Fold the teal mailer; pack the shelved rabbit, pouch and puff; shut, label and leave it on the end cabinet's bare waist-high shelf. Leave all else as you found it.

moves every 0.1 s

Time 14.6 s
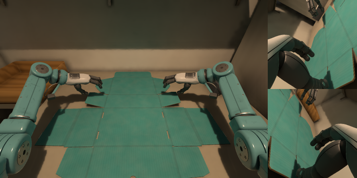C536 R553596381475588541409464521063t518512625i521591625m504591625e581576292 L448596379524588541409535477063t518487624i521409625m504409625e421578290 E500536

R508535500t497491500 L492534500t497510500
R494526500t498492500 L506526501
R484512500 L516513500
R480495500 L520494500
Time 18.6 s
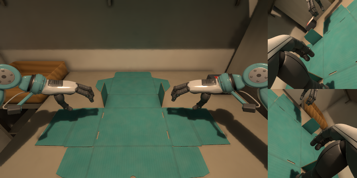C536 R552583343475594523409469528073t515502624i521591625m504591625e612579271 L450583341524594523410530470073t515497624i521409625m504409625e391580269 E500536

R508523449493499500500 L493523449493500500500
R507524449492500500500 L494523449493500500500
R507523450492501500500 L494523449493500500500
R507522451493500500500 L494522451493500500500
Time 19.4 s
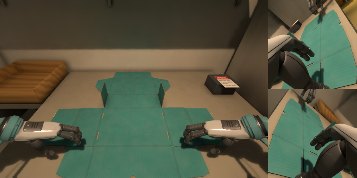C536 R556598308475596509409474532073t515502624i521591625m504591625e627579241 L446598306524597508409526467073t515497624i521409625m504409625e376579239 E500536

L500501500
hold
hold
hold
R499510499 L501509499
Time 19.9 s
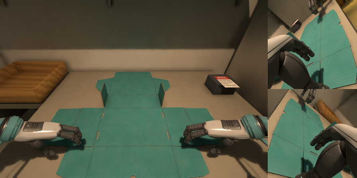C536 R556598308475596509409474532073t515502624i521591625m504591625e627579241 L446599306524597508409526466073t515497624i521409625m504409625e376579239 E500536

R498519498 L502519499
R498523497 L502523498
R497521498 L503521498
R494513499 L507513499
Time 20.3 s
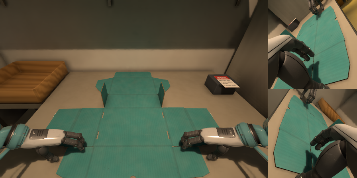C536 R556606307475596508409474532073t515502624i521591625m504591625e626582238 L446606305524597508409526466073t515497624i521409625m504409625e377582236 E500536

R490505499 L511505500
R487505500t501502501 L513505501
R487505500t502503501 L513505501t502496501
R491504500 L508504500t503495501
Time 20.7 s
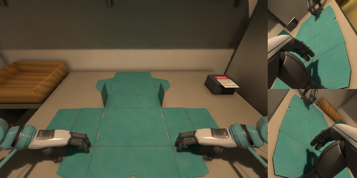C536 R552607307477597509409475532077t512498624i521591625m504591625e625583241 L451607306523597508409524466077t513502624i521409625m504409625e379584239 E500536

R495502501t504506501 L504501500t503493501
R497496500t504508501 L503496500t504491501
R496488500t504509501 L505488500t504491501
R494480500t504508501 L507480500t503493501
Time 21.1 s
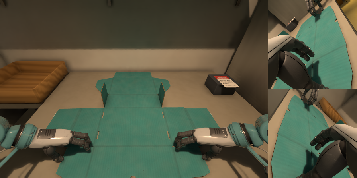C536 R550605306476597508409475532077t514499624i521591625m504591625e625583242 L452605305523597508409524466076t514500624i521409625m504409625e379584240 E500536

R490474500500500501500t504509501 L510474499t504491501
R485472500t504511501 L515472499t504489501
R480472499t505513501 L519472500t505487501
R478475499t505515501 L521475500t505485501
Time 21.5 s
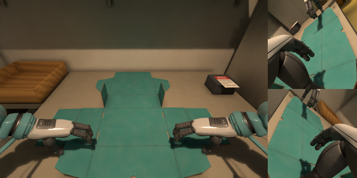C536 R546594307477597509408476532080t513496624i521591625m504591625e623581249 L457594305523597508409524466079t513504624i521409625m504409625e380582247 E500536

R481481500t506517501 L518480500t506484501
R500492500t506518501 L500492500t506483501
R520505500t506518501 L480506500t506483501
R530519500 L470519499
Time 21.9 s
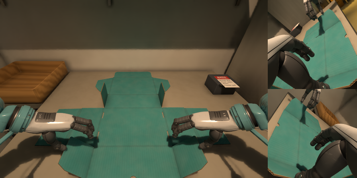C536 R546589306477597508408475532067t518509625i521591625m504591625e624580251 L456590305523597508409525466067t518492625i521409625m504409625e379580249 E500536

R530528500t502506500 L469528499t501496500e491501467
R521534500t497493500 L479533500t497508500
R508534500t496489500 L492534500t496510500
R494525500 L506525501t497509499
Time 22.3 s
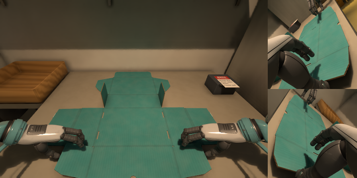C536 R555602306475597508409474532067t517508625i521591625m504591625e627581240 L448602305525597508410526466068t517493625i521409625m504409625e377582238 E500536

R485513500 L516513500
R480495500t499498499 L520494500t499502500
R479480500 L521480500
R476474500 L524474500
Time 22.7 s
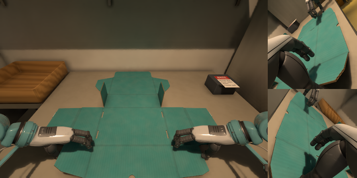C536 R548602306476597508409475532078t513497624i521591625m504591625e624584244 L455602305524597508409525466076t514501624i521409625m504409625e380585242 E500536

R473474500500501502500t502506501 L527475500500499499500t502496501
R470477500501503504500t502506501 L528478501501497497500t502496500
R468481501502507505500t502506501 L530482501502494495500
R469487503502512505500t501503500 L531487502502489495500t501498500
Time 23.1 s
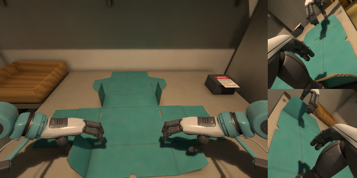C536 R535592307473596511411471536072t515503625i521591625m504591625e619586253 L467592305527596510412529463072t516496624i521409625m504409625e385587252 E500536

R470493504502515504500t501500500e479517513 L531493504502484496500
R471499505502517503500t500499500 L529499507502482497500t500501500
R472504505501518501500 L527504508501482498500t499501500
R474510506500518500500 L526510509500482500500
